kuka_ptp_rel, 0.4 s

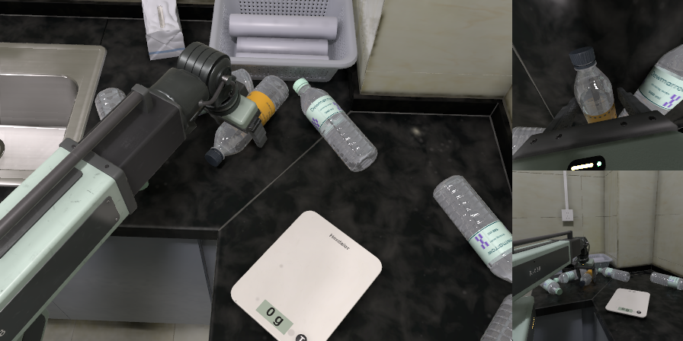R joints -59 105 -1 -70 2, 415 611 23, 19 29 -94, -84 54 0, 86. Torso joints 564. Camera 463 -6 820, -2 55 -84, 100 4 1

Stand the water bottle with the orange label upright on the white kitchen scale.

GRIP(25.8)
